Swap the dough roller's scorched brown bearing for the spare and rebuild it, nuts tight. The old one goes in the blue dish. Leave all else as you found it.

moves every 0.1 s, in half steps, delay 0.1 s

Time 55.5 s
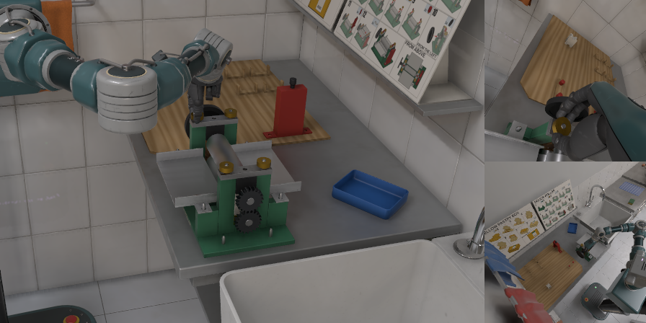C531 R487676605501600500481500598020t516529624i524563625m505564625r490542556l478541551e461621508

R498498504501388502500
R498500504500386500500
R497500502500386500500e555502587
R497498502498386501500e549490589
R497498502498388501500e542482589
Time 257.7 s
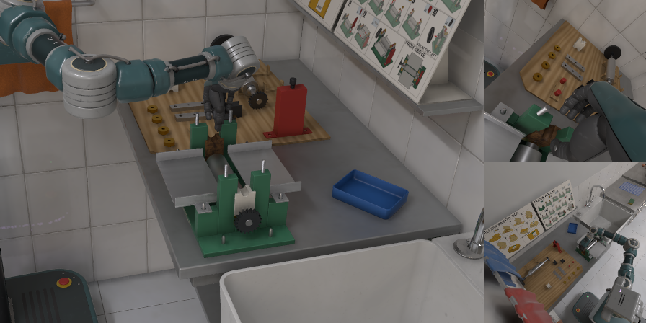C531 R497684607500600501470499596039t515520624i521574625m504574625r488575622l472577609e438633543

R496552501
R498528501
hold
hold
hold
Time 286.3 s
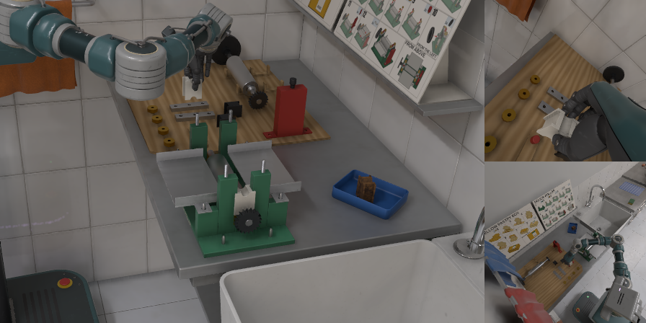C531 R483680655500600500469500595024t515527624i520567625m504567625r488562621l472564610e458632562

R530468395e454488444
R530464395
R529466397
R529466397
R530470398
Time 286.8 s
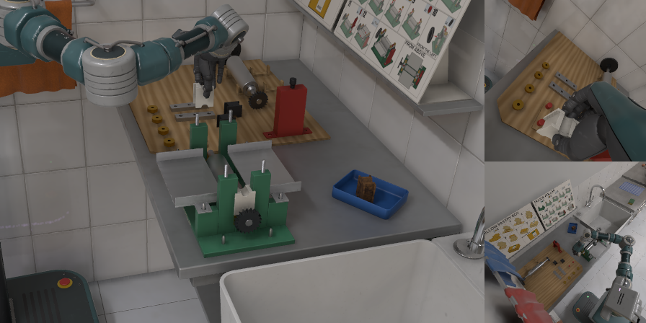C531 R490672628500600500470500595024t515527624i520567625m504567625r488562621l472564610e446629548

R528476402
R521492423
R514506446
R506510475
R499504493
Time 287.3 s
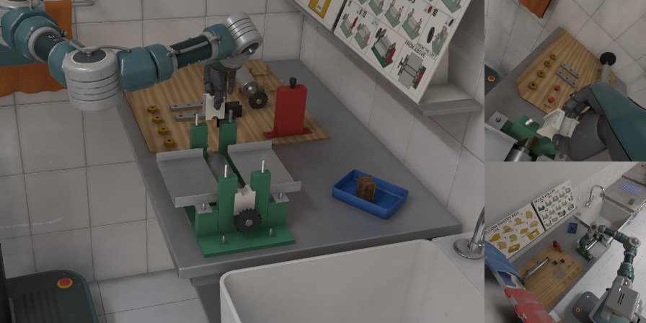C531 R496670608500600500470500595024t515527624i520567625m504567625r488562621l472564610e439629543

hold
hold
Rt500515496
R498500501
R497510502
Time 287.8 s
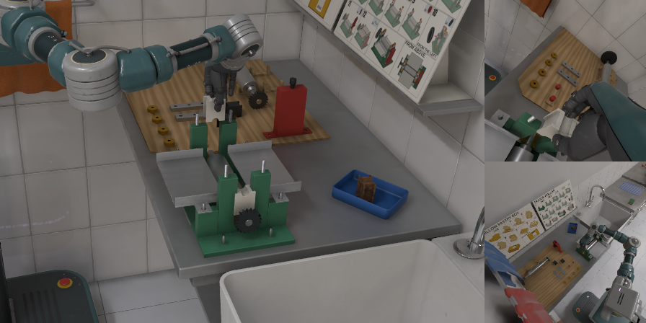C531 R496670607500600500470500595024t515527624i520567625m504567625r488562621l472564610e439629542

R498522504
R497530502
R497536502
R497546502502500499500
R498556501e499504498
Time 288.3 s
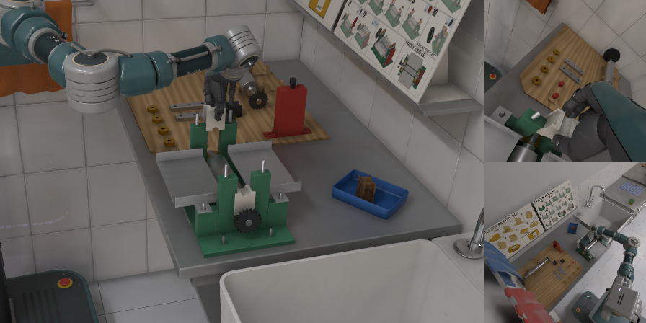C531 R497677608500600500470500595024t514527624i520567625m504567625r488562621l472564610e439630542

R497560500
R498558501
R498552501r500498499
R498540501
R497528500
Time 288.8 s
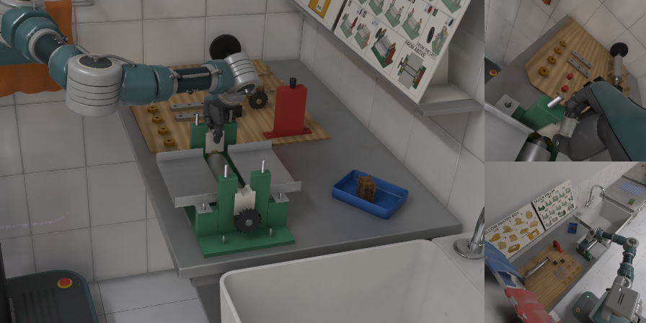C531 R497692608500600500469500595024t515527624i520567625m504567625r488562621l472564610e440632543

R497522500
R498512501
hold
hold
Rt500508498i500495499m500497499r500499500
Rt501500500i500499500m500499500r500499500
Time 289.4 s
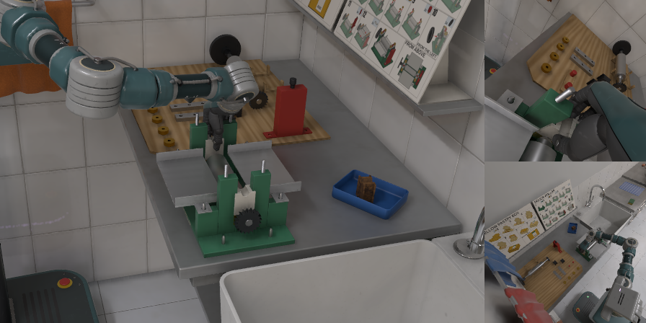C531 R497696608500600500469500595025t515527624i521567625m504567625r488562621l472564610e440633543

Rt500499500i500501500m500501500r500501500l500501500
Rt500499500i500502500m500502500r500502500l500502500
Rt499498500i500502500m500503500r500503500l500503500
Rt500497500i500503500m500503500r500503500l500504500
Rt500491500i500508500m500508500r500513500l500512500
Rt500486500i500514500m500513500r500514501l500516500
Rt500485500i500514500m500514500r500518500l500516500
Rr500512500l501510500
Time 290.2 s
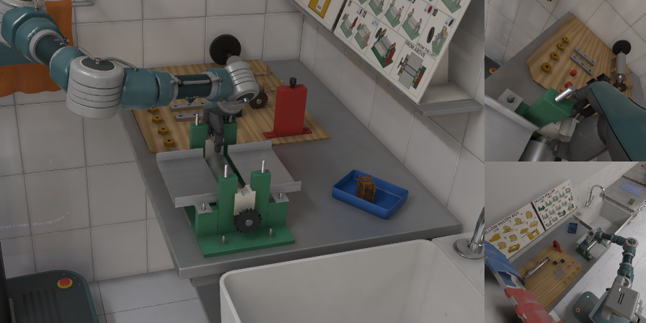C531 R497696607500600500470500595044t515518624i521577625m504577625r487575622l472577610e440633543

hold
Rl500503499
hold
hold
Rl500501500
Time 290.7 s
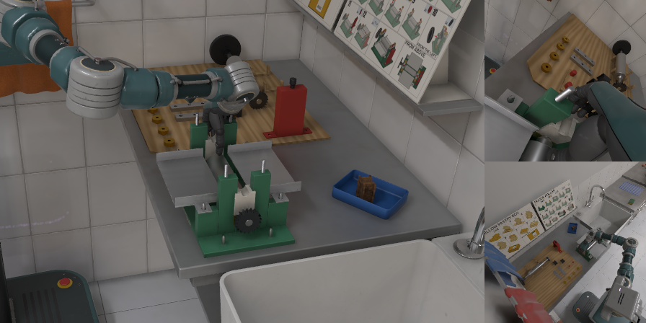C531 R497696607500600500470500595064t515507624i521586625m504586625r487586622l473588609e440633543

hold
R496486501
R496466501
R497442502
R497420502
R499412516500504500500
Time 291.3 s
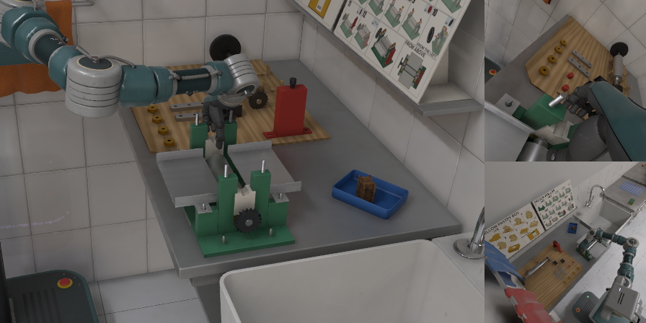C531 R497690607500600500470500595064t515507624i521586625m504586625r487586622l472589609e439632542

R503416540498512501500
R508440575500524503500e528486519
R512468607500534503500e539490531
R515496627501540502500e545496538
R515512633501542502500e548502546
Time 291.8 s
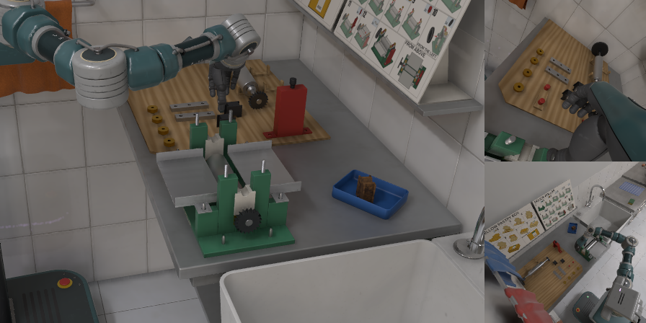C531 R499673621499600500485500599064t515507624i521586625m504586625r487586622l472589609e444629546

R515522633501544502500e552502554
R515524633503544500500e554498559
R513524634502544499500e557498570
R515524633502544499500e557498580
R515526633503544500500e556498591
